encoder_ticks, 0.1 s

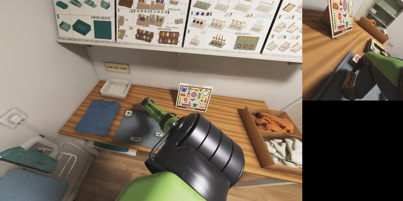R joints 18 28 50 -97 132, 351 -495 34, -1 0 -100, -85 -53 1, 37, tips 15 11 125, 15 83 126, 6 43 74, -10 40 66. Torso joints 855. Base. Head -52 49. Camera 99 -62 828, 41 -52 -75, -78 -62 0
2251,2367,2613,946,3552,37,15,11,125,15,83,126,6,43,74,-10,40,66,855,0,0,2048,1461,2603

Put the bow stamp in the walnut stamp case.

2250,2367,2614,946,3552,31,15,15,125,15,78,126,6,43,73,-10,40,65,855,0,0,2048,1462,2603
